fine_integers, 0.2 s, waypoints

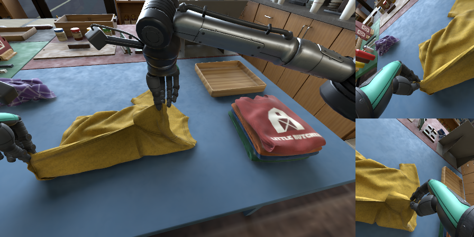R 524 3 111, -21 0 -98, 98 -3 -21, 0, tips 15 40 123, 21 53 125, 5 53 124, -12 48 122, -27 51 109. L 420 306 69, -20 -6 -98, -94 -28 21, 0, tips 15 -40 125, 23 -51 126, 3 -50 125, -13 -47 122, -28 -48 110. Base. Head -6 30. Camera 206 -9 376, 70 -9 -71, -10 -99 3
52413,277,11133,-21439,-20810,2236,0,1506,4017,12283,2113,5301,12507,462,5262,12434,-1244,4807,12168,-2723,5069,10936,41998,30574,6879,23848,-17722,-1878,0,1498,-4050,12474,2315,-5130,12603,324,-4986,12514,-1267,-4677,12169,-2754,-4848,10956,0,0,0,-1052,5215

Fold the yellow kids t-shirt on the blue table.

54110,632,8886,-21974,-20414,2030,0,1708,5204,11824,1991,4530,12150,430,5072,12333,-1245,4802,12169,-2715,5111,10937,42764,30679,5836,24665,-16560,-1649,16,1681,-5974,11756,2006,-3878,12140,414,-4442,12245,-1264,-4723,12163,-2741,-4916,10954,-4,-12,2,-1051,5213
